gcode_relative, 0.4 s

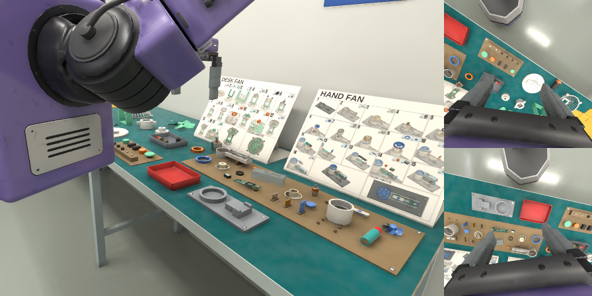R 395 -154 259, 0 0 -100, 0 100 0, 94. L 510 280 330, 0 0 -100, 0 100 0, 94. Base. Camera -196 -498 342, 87 38 -31, 42 -90 6

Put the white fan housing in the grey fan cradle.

T1 G91 G1 X23.4 Y-2.1 Z-15.6 A0.0 B0.0 C-27.1 S54.0
